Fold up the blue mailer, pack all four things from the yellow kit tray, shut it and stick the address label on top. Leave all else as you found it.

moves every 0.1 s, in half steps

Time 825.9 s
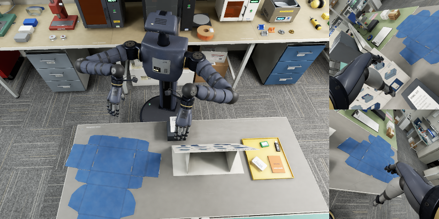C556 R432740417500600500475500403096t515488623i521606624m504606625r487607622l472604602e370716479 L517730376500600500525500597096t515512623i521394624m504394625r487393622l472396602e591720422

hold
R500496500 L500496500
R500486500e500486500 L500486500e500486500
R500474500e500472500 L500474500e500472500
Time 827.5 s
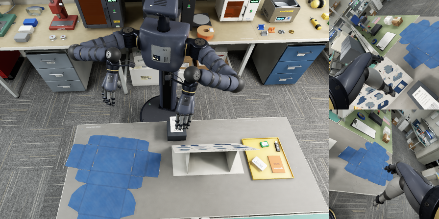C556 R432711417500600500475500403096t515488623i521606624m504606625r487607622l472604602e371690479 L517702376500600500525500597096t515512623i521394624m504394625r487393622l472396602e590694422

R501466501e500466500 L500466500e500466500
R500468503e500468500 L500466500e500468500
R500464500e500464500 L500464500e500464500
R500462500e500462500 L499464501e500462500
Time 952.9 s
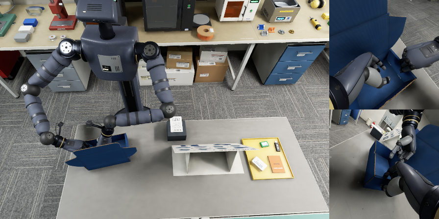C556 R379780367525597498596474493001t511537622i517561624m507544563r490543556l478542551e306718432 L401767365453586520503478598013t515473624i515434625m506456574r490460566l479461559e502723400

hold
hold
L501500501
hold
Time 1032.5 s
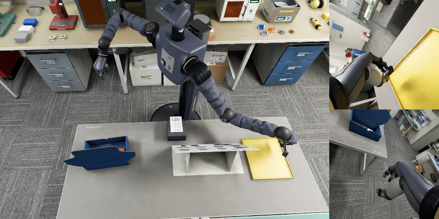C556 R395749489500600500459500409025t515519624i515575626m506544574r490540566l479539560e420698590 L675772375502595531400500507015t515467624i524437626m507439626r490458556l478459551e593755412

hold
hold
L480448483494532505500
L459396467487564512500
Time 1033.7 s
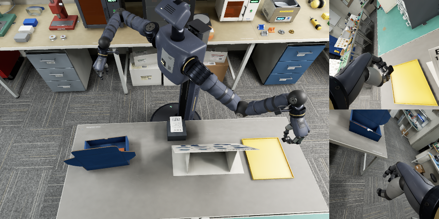C556 R395749489500600500459500409025t515519624i515575626m506544574r490540566l479539560e420699590 L647718356504600502472499596015t516467624i524436626m507439625r490457556l478458551e610735410

L378454478494548505500e534474547
L364476480497536503500e521488541
L358492483499528501500e520488544
L358498486499526501500e525476545
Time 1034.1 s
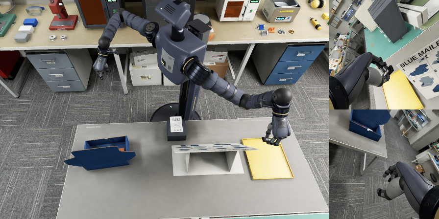C556 R395749489500600500459500409025t515519624i515575626m506544574r490540566l479539560e420698590 L619713352504600499498501600015t517467624i524437626m507439625r490457556l478458551e616731420

L359500490500524500500e524468532
L359500490500524500500t503470487e518462511
L356500487500524500500e512464486
L356500487500524500500e509458471
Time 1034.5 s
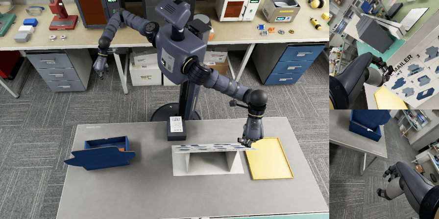C556 R395749489500600500459500409025t515519624i515575626m506544574r490540566l479539560e420698590 L589713350506600498516501599014t516467624i524437625m507439625r490457556l478458551e620723422

L356500487500524500500e505452458
L358500489500524500500e496456442
L358500489500524500500e483462421
L359500487500524500500e469460409
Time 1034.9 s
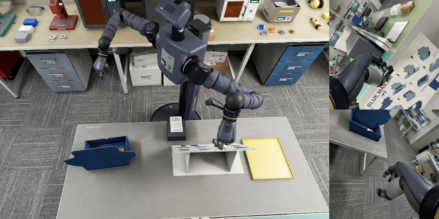C556 R395749489500600500459500409025t515519624i515575626m506544574r490540566l479539560e420698590 L559713348507600497533500594014t515467624i524437625m507439626r490457556l478458551e619713410

L358500486500524500500e465456408
L359500487500524500500t504473489i498516494e452452406
L359504496499524499500t505471488i497517494m498516492e442452406
L358506504497526497500
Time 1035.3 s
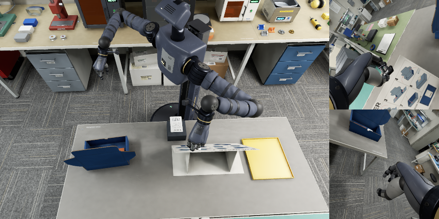C556 R395749489500600500459500409025t515519624i515575626m506544574r490540566l479539560e420698590 L529714347508600496550500587014t515467624i523436626m506439625r490457556l478458551e609703389

L358516515496528496500
L357522524493530495500
L359530535493530495500
L362534544492530494500
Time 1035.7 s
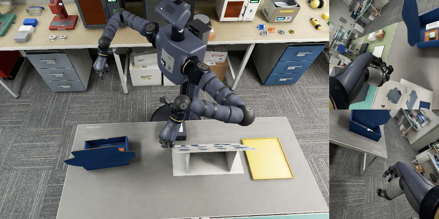C556 R395749489500600500459500409025t515519624i515575626m506544574r490540566l479539560e420699590 L498719353511599489567500574014t516467624i522436626m504440625r490457556l478458551e591693372

L363536548490530495500e388464442
L363538551490530495500e378470449
L364536550490530495500t503471487i499518493m501515492e366476459
L363540551492532494500
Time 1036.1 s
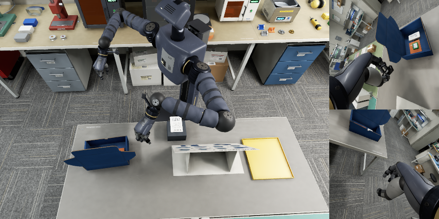C556 R395749489500600500459500409025t515519624i515575626m506544574r490540566l479539560e420698590 L469727363513597480582501557014t516467624i523436626m505440625r490457556l478458551e564687361

L363540546492532494500
L366544540492530494500
L370550526493528495500
L374556509494526500500e396518510
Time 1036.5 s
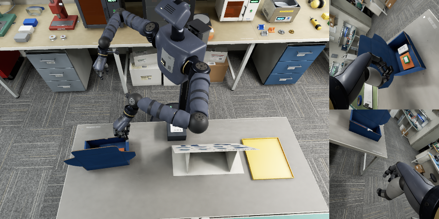C556 R395749489500600500459500409025t515519624i515575626m506544574r490540566l479539560e420698590 L441737371512595473593499538014t515467624i524437625m506439625r490457556l478458551e535688360

L380564490496524501500e407520517
L388568477499522501500
L390570470500520503500
L391570466500520503500
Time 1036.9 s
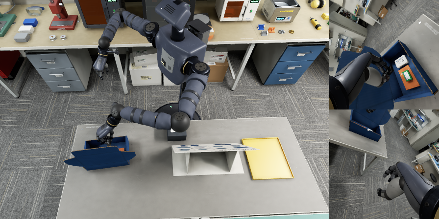C556 R395749489500600500459500409025t515519624i515575626m506544574r490540566l479539560e420699590 L416752367508595471597499523014t515467624i524437625m506439625r490457556l478458551e515693364

L401576468499518501500
L415582472499514501500
L442588480498510504500e444546534
L471590486498506504500
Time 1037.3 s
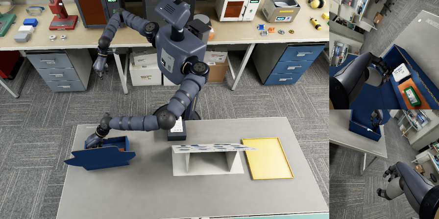C556 R394749489500600500459500409025t515519624i515575626m506544574r490540566l479539560e420699590 L400770363505595470599499513014t515467624i524437625m506439625r490457556l478458551e500703372

L493582490
L502570493
L503552494
L501538499t502479493i497513496m500512494l500500499
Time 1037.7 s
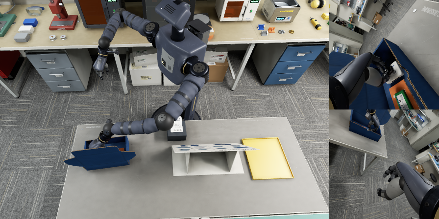C556 R395749489500600500459500409025t515519624i515575626m506544574r490540566l479539560e420698590 L399783362504595470599500513014t515467624i524437625m506439625r490457556l478458551e498712376

L500522500t502480493
hold
Lt502475491i498514495m499512494
Lt503472489i498515494m499514493
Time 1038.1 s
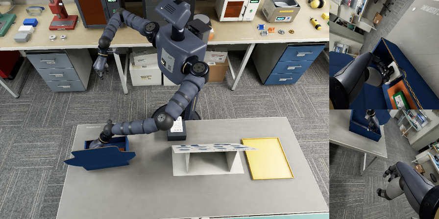C556 R395749489500600500459500409025t515519624i515575626m506544574r490540566l479539560e420698590 L399784363504595469599501513015t516469624i523437625m506440625r490457556l478458550e497713376

Lt503471488i498516494
L503504497t501485496i499507498m500507497
L503502497t500501500i500499500m500499500
L503500497t500502500i499498500m500498500
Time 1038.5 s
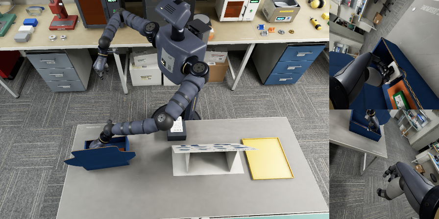C556 R395749489500600500459500409025t515519624i515575626m506544574r490540566l479539560e420699590 L399784362504595469599500513017t516470625i524436626m507439625r490457556l478458550e498713376

Lt500503500i499497500m500497500
L500498497t500503500i500496500m500495501
Lt500508500i500492500m500490501r500502502l500501502
L500486500t500515500i500485500m500483501r500501503l501502505
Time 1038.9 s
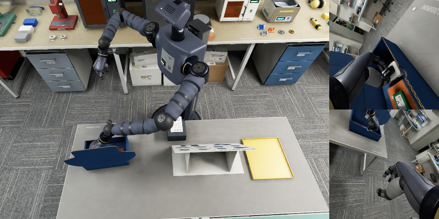C556 R395749489500600500459500409025t515519624i515575626m506544574r490540566l479539560e420699590 L399784362504595469599500513030t516476625i523430626m507432625r490458557l478459551e498713376

L500470500t500514500i500487500m500484500r500502507l500501504
L501442501r500500505l501501506e509464486
L503412503r500501503e511450482
L517398507r500500502l501501504e528444475
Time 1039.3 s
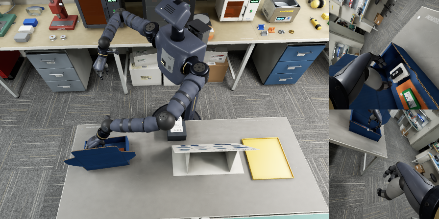C556 R395749489500600500459500409025t515519624i515575626m506544574r490540566l479539560e420699590 L400770363504595469599500513054t515487625i523419626m507418625r490459563l479461558e499706373

L540404512506498500500r500500502l500500502e543448467
L572428514508496500500r500500502
L600460515511496501500r500500502
L617482516514496501500r500501501
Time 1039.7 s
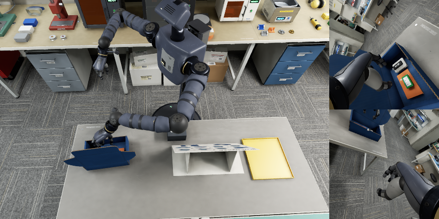C556 R395749489500600500459500409025t515519624i515575626m506544574r490540566l479539560e420699590 L416757366503597475599501515054t515488625i523419626m507418625r490459565l478461559e514698365

L621490517514496501500r500501501e615494466
L621490520514496501500e615490475
Re500498500 L619490522514494501500e614494483
L621492520514494501500e618496493
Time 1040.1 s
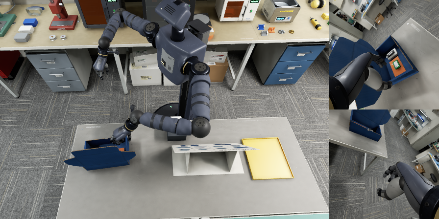C556 R395749489500600500459500409025t515519624i515575626m506544574r490540566l479539560e420699590 L442754370502599484598501519054t515488625i523419626m507418625r490460566l478461559e538697359

L619490519514496501500
L621492517514496501500
L619490519515496502500
L621492520514496501500
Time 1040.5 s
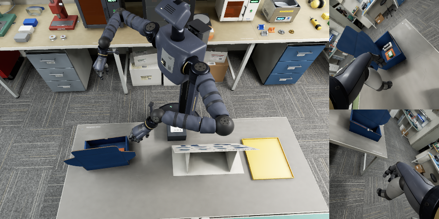C556 R395749489500600500459500409025t515519624i515575626m506544574r490540566l479539560e420698590 L467752374500600494598501522054t515488625i523419626m507418625r490460566l478461559e565696361

L619492522514496501500
L587494516511496501500
L541498506
hold
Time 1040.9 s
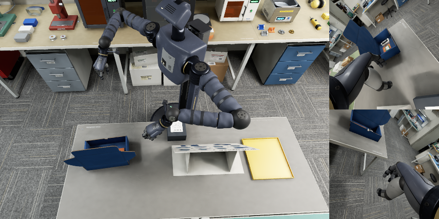C556 R395748489500600500459500409025t515519624i515575626m506544574r490540566l479539560e420698590 L482751377500600500597500524054t515488625i523419626m507418625r490460566l478461559e585695369

hold
hold
hold
hold
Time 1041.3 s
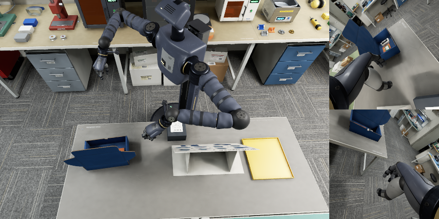C556 R395749489500600500459500409025t515519624i515575626m506544574r490540566l479539560e420698590 L482751377500600500597500524054t515488625i523419626m507418625r490460566l478461559e585695369

L503500500
hold
hold
hold
R500498500 L500498500
